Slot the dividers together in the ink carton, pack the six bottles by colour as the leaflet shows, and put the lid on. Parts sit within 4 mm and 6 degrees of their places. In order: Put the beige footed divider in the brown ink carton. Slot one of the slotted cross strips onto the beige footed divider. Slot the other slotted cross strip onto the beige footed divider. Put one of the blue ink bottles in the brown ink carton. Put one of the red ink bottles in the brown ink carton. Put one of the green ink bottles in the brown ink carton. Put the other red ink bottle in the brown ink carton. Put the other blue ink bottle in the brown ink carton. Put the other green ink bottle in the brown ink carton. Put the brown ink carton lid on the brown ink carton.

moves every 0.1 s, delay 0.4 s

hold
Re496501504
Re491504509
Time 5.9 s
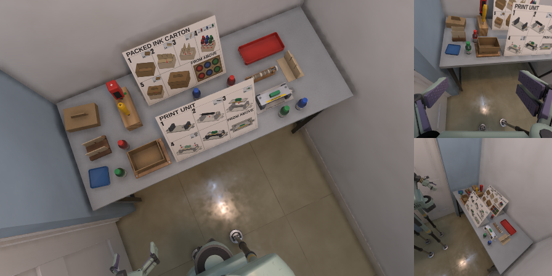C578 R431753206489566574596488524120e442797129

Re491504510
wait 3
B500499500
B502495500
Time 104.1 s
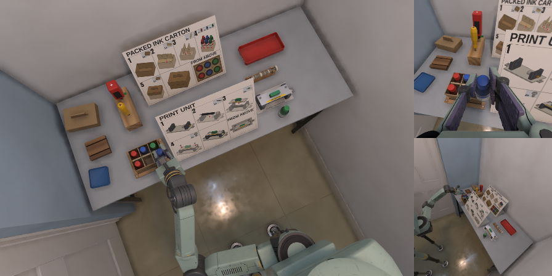C578 R445766292457559568584500554023e481787182

R496521500
R501518501
R501514500
R501512500
R500514500
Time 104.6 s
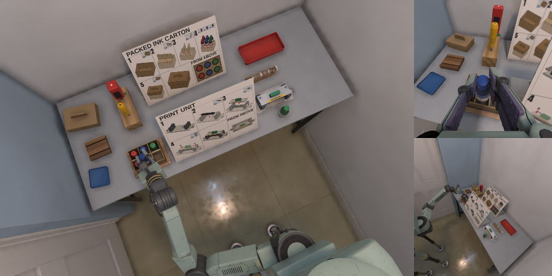C578 R429776290453558567582499558023e483793180

R500518500
R501522500
R501525500
R500525500
R500522500
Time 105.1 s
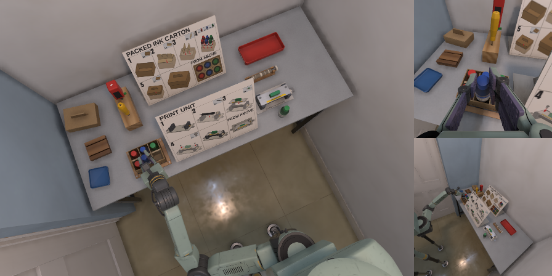C578 R429784290453557567582500558023e485799179

R500517500
R500510500
R500506500
hold
hold
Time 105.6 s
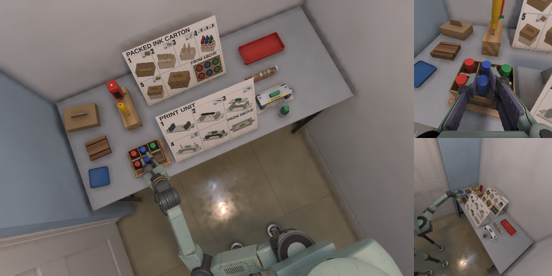C578 R429796290453557567582499558023e489807178

R500501499499499500510
hold
R500501500500500500500
hold
hold
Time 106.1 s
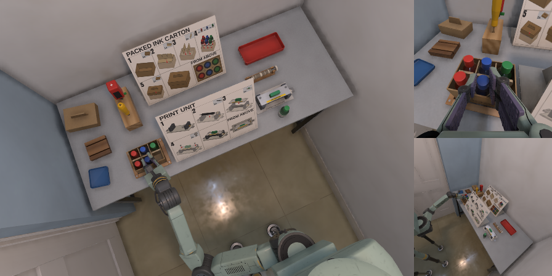C578 R429798290453557567582500558023e490809178

hold
R501493499
R503480496
R513471496500501500500
R528472500499503499500
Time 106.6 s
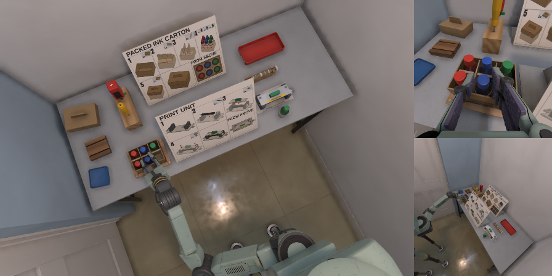C578 R429799290452557567581500558033e490809178

R541477505498505499519
R549485509498506499500
R553490512499505499500
R553494513499505499500
R553496514499506499500
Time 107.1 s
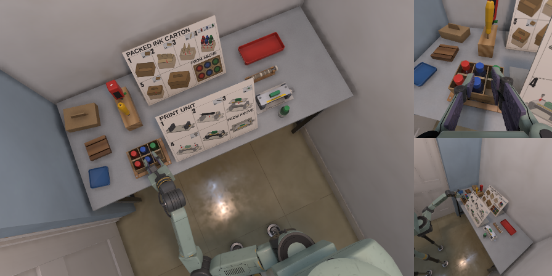C578 R437788289455558567583500556033e488804177

R553496515499506499500
R553497517499505499500
R553498518499505499500
R552498519499506499500
R552499520499506499500
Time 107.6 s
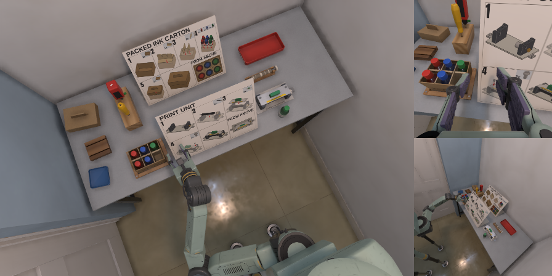C578 R464783295462560570588500548052e486801179

R551500521499505500500
R551501522500505500500
R549501522500505500500
R549501523500505499500
R551502524500505500500
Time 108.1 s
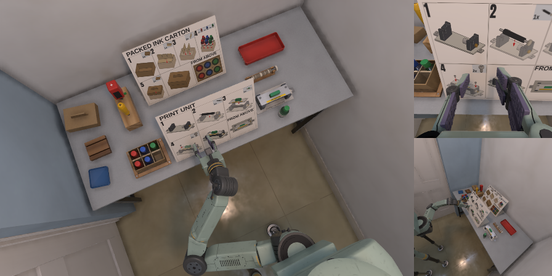C578 R492782305469561573592500540052e482797190

R548504523500505500500
R550504523500505500500
R550505523500505500500
R550505522500505500500
R550505521501504500500
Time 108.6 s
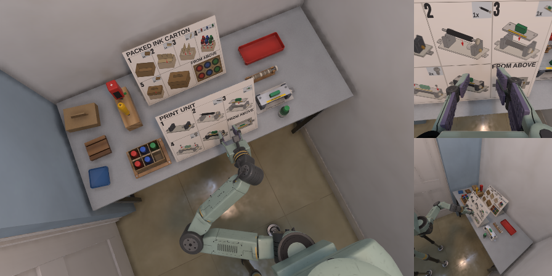C578 R520783318476562575595500531052e479789216

R550505520501504500500
R551506519501505500500
R551506519501504500500
R552507518501504500500
R553507517501504500500e529489543
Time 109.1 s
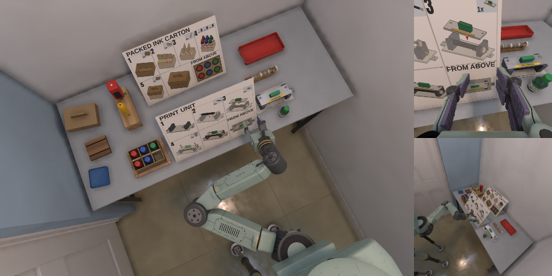C578 R544785328481561577597500524052e484785236

R552507516501504500500e526478537
R546505514502503500500e525477531
R538504512
R525503507501502499500
R510502503
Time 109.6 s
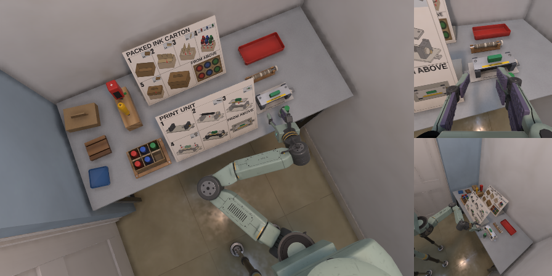C578 R571789337486560579598500518052e497780260

hold
R500500500500500500500
R500500500
hold
hold
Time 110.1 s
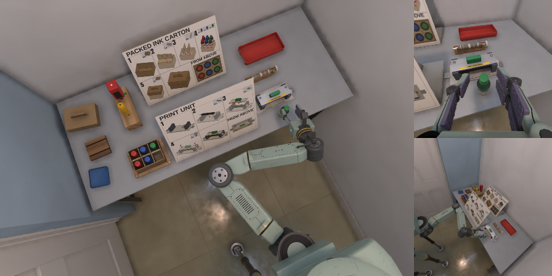C578 R585791342488559580599500515052e507774272

hold
R500499500
hold
hold
hold
R500508506
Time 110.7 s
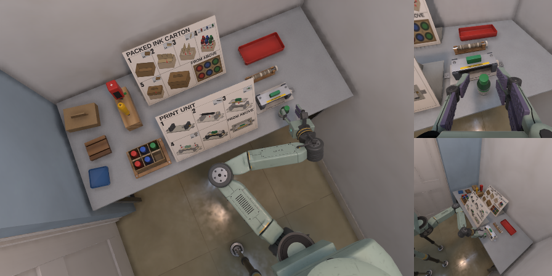C578 R585791342488559580599500515052e507774272

R500515512500500500486
R499517512
R499512509
R498510507
R499508506
R500506504
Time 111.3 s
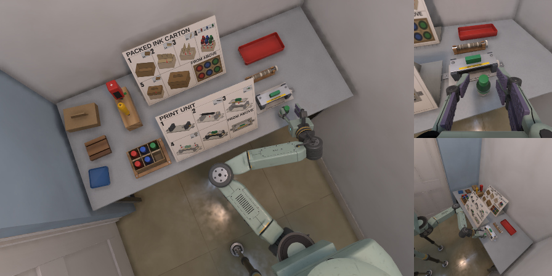C578 R585794344488559580599500515052e507776272

R500504503
hold
hold
R500500500500500500462
hold
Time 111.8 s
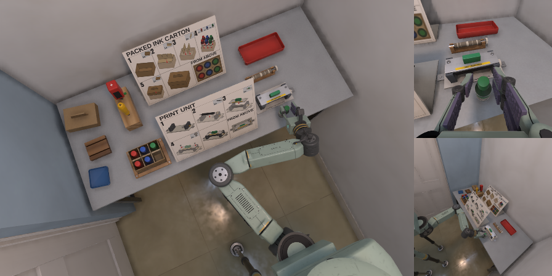C578 R585799348488559580599500515038e507778272

hold
hold
hold
hold
hold
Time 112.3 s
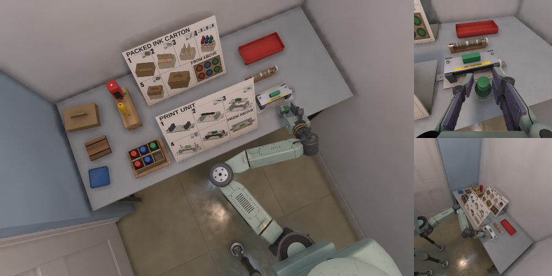C578 R585799348488559580599500515034e507778272

hold
R500498500
R500487500
R500474500
R500459499
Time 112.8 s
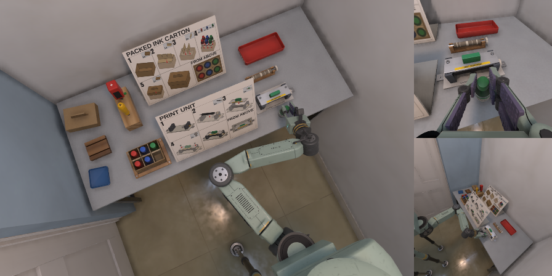C578 R585799348488559580599500515023e507778272

R500449499
R500451500
R500458500
R500475500
hold
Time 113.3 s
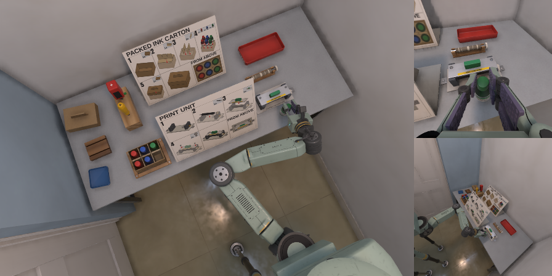C578 R585789348488559580599500515023e508773273

hold
hold
hold
hold
R488496494499501500500
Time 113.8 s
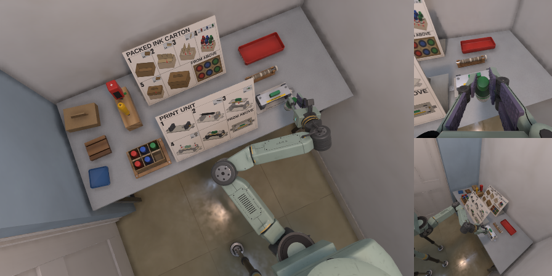C578 R585772348488559580599500515023e510764274

R474492488498502500500
R460488482497502499500
R453487478497502499500
R448486476
R449487476498500500500
R449488476
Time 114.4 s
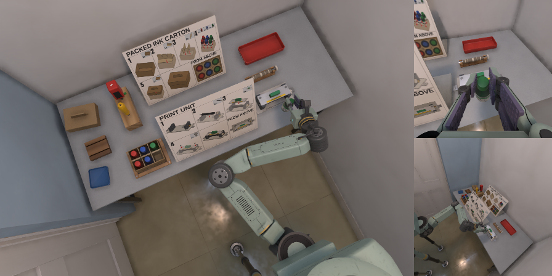C578 R580771346489560579599500513023e505765270

R449489476499499500500
R447489475499498500500
R447490475499498500500
R447491474500497500500e486514458
R449492474500496500500e489515461
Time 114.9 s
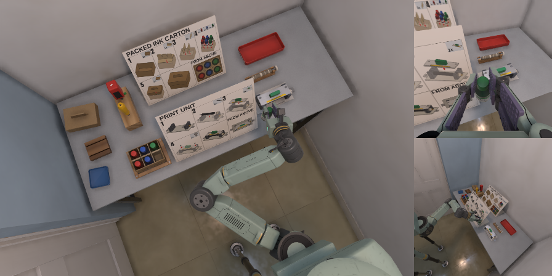C578 R554764334491563577599500511023e489769249

R448494474500495500500
R447495474500495500500
R447497474501494500500
R449498475501494501500
R448500475501493501500
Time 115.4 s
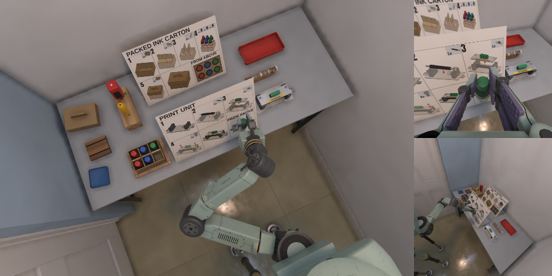C578 R527760320489563576599499515023e479776227

R447501475501493500500
R446503476501492500500e504518472
R446505478501491501500
R446507481501491501500
R445509484501490501500
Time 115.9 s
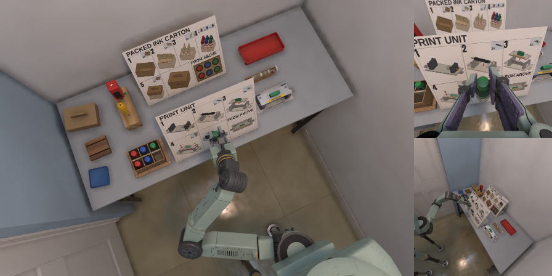C578 R499758307480562576597499525023e477784206

R444510488501490500500
R444512492501489501500
R444515496501488501500
R447517499501488501500
R458518501501491500500
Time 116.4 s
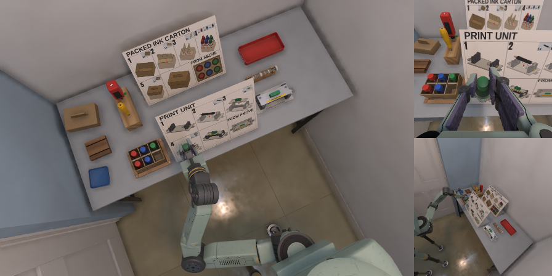C578 R470761296469561573592499540023e480792193

R471519502501494501500
R487520502
R496520501
R500519500
R501515500
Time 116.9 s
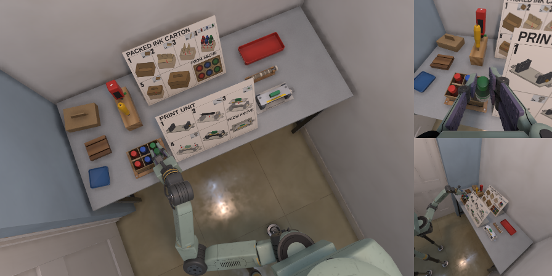C578 R442769294455559567583499556023e481797190

R501512501
R501513501
R500518500
R500522499
R500525500
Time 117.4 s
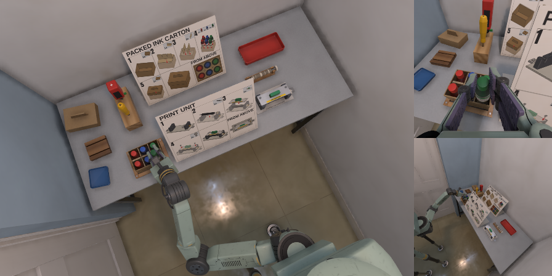C578 R439779295453559566581499558023e484804189

R501525501
R500522500
R500517499
R500511499
R501507500
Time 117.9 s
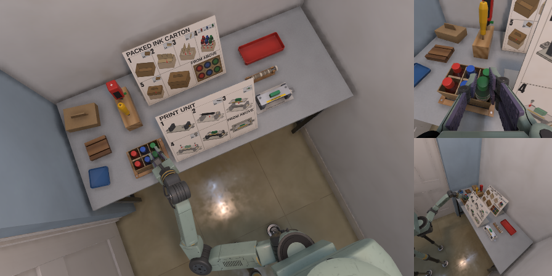C578 R439789295453559566581499558023e488811187

hold
hold
R500501500500500499510
hold
hold
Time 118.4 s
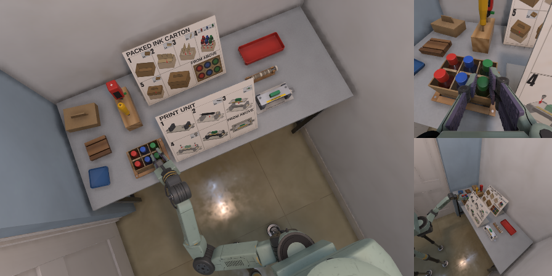C578 R439797295453559566581499558023e491817186

hold
R501493499
R502480496
R503468490497500498500
R504459483492499494500
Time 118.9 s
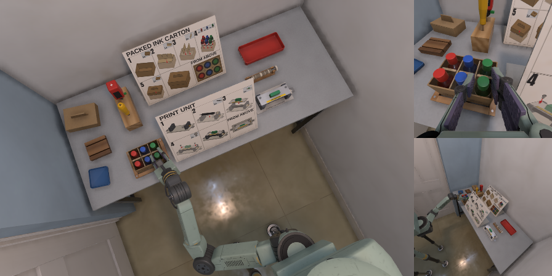C578 R439798295453559566581499558033e491817186

R501457476489496491512
R496461470488492491500
R489467467489489491500
R482472468491486492500e491454495
R478480472493485493500e495450489
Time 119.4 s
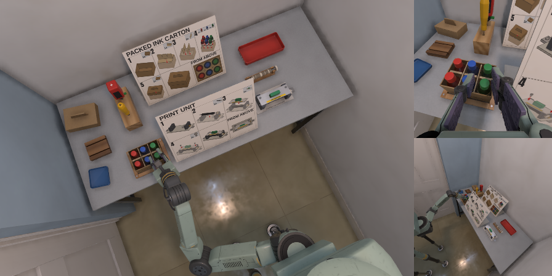C578 R440784289456566561581499559033e483800187

R474486474493484493500e499450485
R472490476494483494500e501451489
R470495479496482495500e501464497
R470499482497482495500
R469502484498482495500
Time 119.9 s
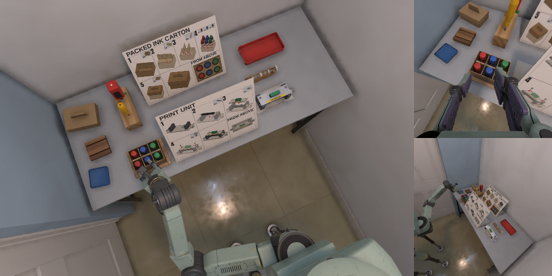C578 R434770275456580541567499574045e479780184

R469505487498483496500
R469510489498483497500
R472512491499484498500
R478512494499486498500
R486508497499491499500
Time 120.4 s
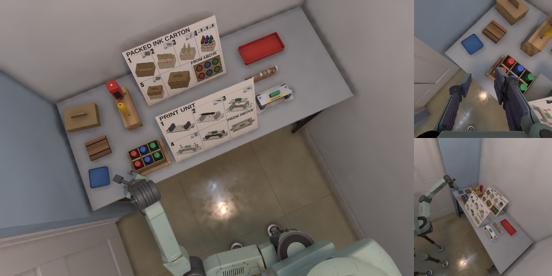C578 R418767264456587520540499592045e479763184

R494504499
hold
hold
B503500500
B510500500
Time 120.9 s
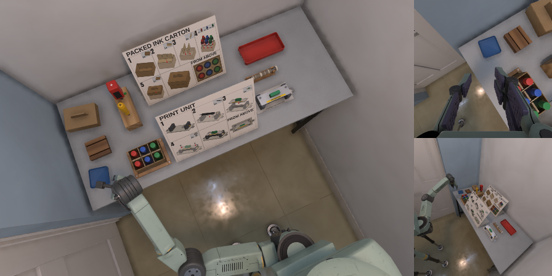C578 R405772260457590507515500599045e478760192

B520499500
B531499500
B540499500
B549499500
B557498500
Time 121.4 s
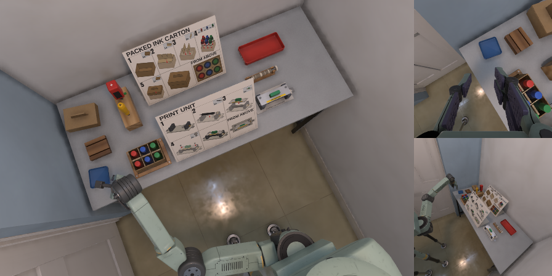C578 R404772261456590507515500599045e477760193

B563498500
B566498499
B568498499
B569498500
B569498500
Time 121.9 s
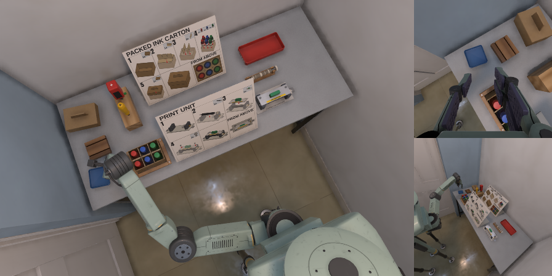C578 R395772282456590507515500599045e469761213

B568498500
B562498500
B556498500
B549498500
B542499500
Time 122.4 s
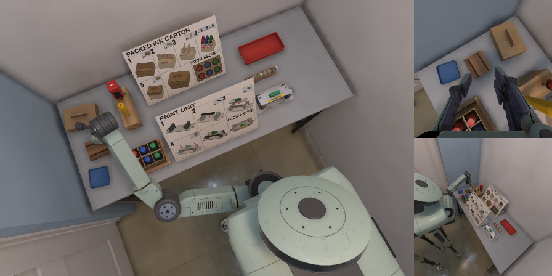C578 R381772315456590507515500599045e455760246

B533499500
B522499500
B511500500
hold
hold
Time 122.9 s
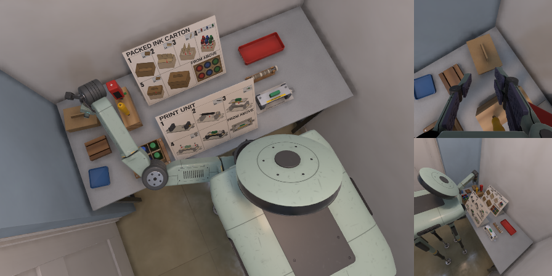C578 R370773342456590506515500599045e443760273

hold
hold
hold
hold
R499501500
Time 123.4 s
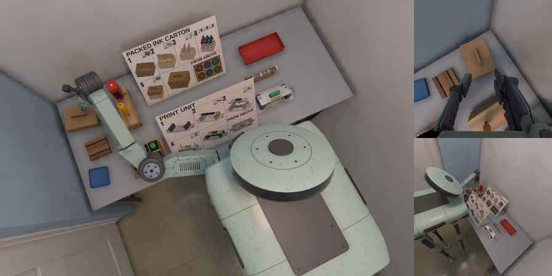C578 R368773347456590507515500599045e441760278

R496505499500496498500
R491511498500492497500
R484519497500488497500
R477525497499485497500
R471529498499484499500
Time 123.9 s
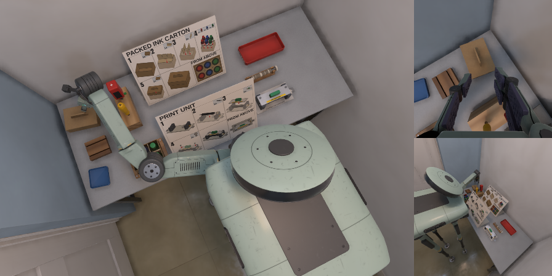C578 R367773347457590506513500599045e441761279

R467530499500484501500
R471526499500487503500
R478518499499491503500
R488509499500495502500
hold
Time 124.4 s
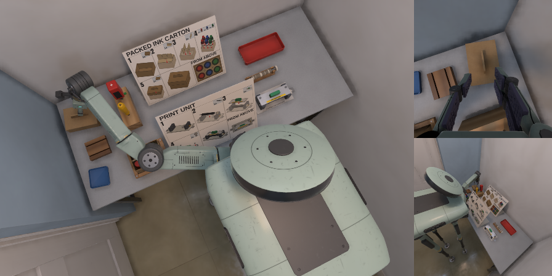C578 R356785346461592496490500600045e440761288

R499500500500500501500
hold
R500502501
R497514501
R493526500500499500481
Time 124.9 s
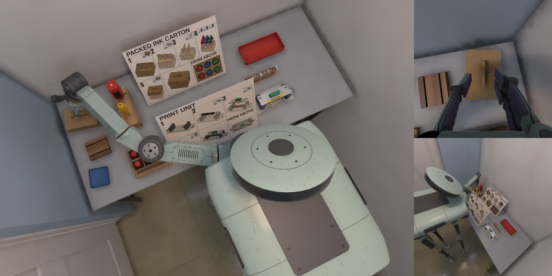C578 R348791345459591491479500598045e440762296

R492530499
R493525499
R496517499
R497512499
R498508499
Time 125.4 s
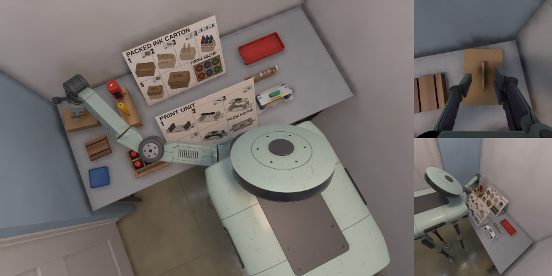C578 R346798345459591490478500598042e440765296

R499505499
hold
hold
R500500500500500500474
hold
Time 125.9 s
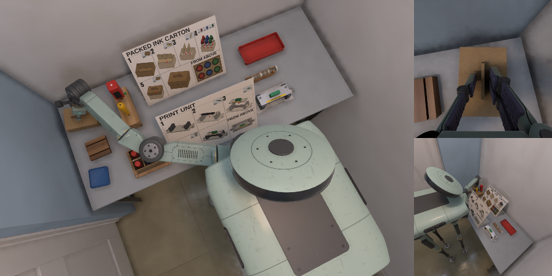C578 R345806345459591490478500598026e440769297

hold
hold
hold
hold
hold
hold
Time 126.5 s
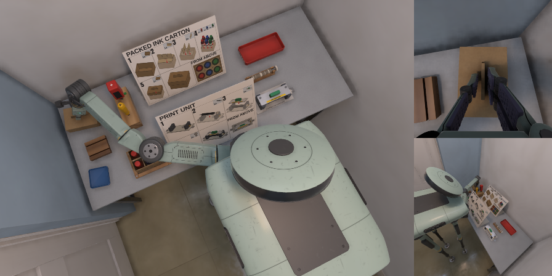C578 R345806345459591490478500598014e440770297

R500498500
R500487500
R500474501
R500459500
R500450500
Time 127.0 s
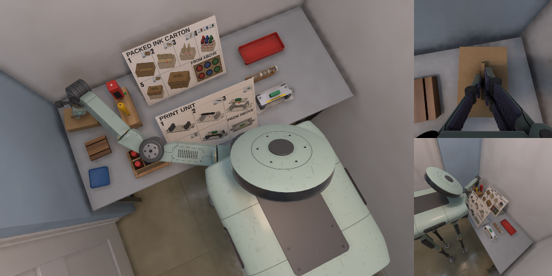C578 R345806345459591490478500598005e440770297

R500449501
R501458500
R500476500
R500492500
hold
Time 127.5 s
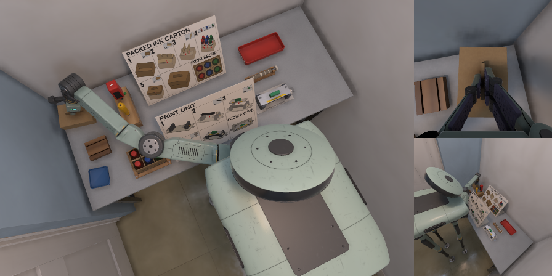C578 R344791345459591491478500598005e441760301

hold
hold
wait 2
R500501499
hold
hold
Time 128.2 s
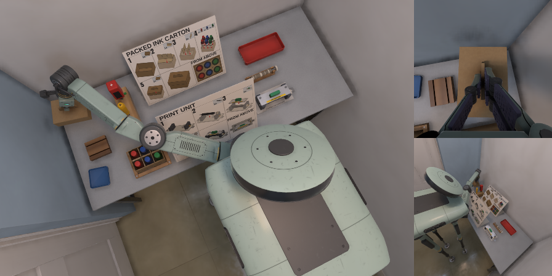C578 R345779345459591490478500598005e443753306

hold
R509497492500501499500
R520494482501502498500
R529492471501505498500e494515441
R535492465501508497500
R537493463501511497500
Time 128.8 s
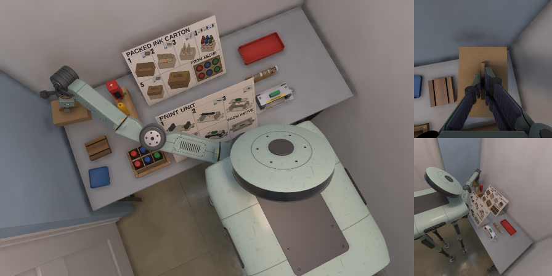C578 R345779345459591490478500598005e443753305

R538493461500513498500e512502434
R539495462500514498500e519490434
R539497465500513498500e525484438
R544501469500511499500e527494442
R547502474500509500500e529496448
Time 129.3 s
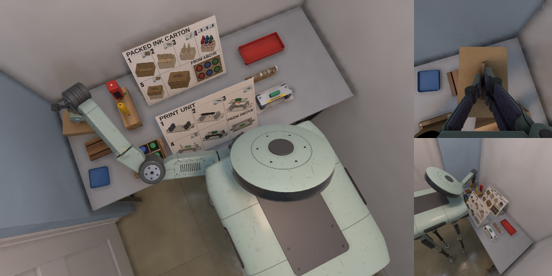C578 R361775329460592497491500600005e441760276

R548502479500505500500e529494456
R549502480e528497462
R550501482500496500500e530490466
R550502482500491500500e532484469
R546502484500487500500e529479477
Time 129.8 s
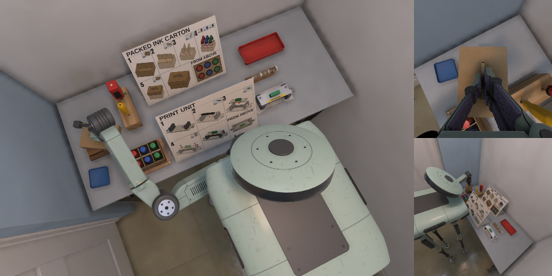C578 R383775312459591504511500599005e454756244

R543503485500484499500e524483483
R536503488500482499500e513492491
R530503490500481499500e502503497
R526503492500481499500e498503500
R522504493500482500500e497504501
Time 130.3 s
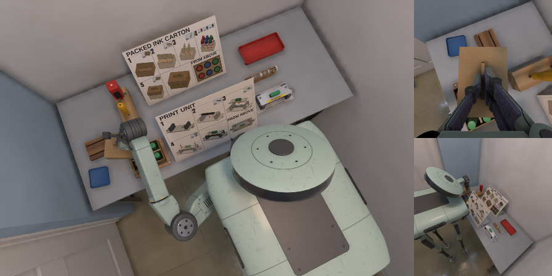C578 R409776303457590499497500600005e470750227

R519506494500486500500e497506501
R515508495500491499500e496512500
R508505497500496499500e497509500
hold
hold
